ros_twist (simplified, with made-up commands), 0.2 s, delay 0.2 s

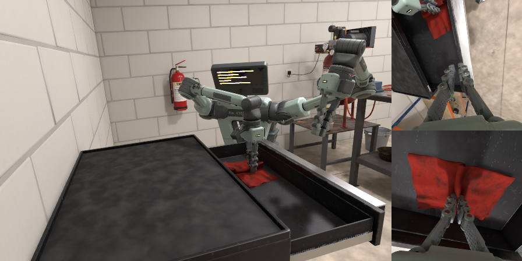R 491 176 873, 0 0 -100, -66 -75 0, 4. L 549 401 1054, 24 -24 -94, -67 66 -34, 10. Camera 1367 451 1291, -83 -49 -28, -49 87 -7

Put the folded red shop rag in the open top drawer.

right_twist: {linear: {x: -0.001, y: 0.000, z: 0.055}, angular: {x: 0.00, y: 0.00, z: 0.00}}
right_gripper: {position: 0.005}
left_twist: {linear: {x: 0.000, y: 0.000, z: 0.000}, angular: {x: 0.00, y: 0.00, z: 0.00}}
left_gripper: {position: 0.010}
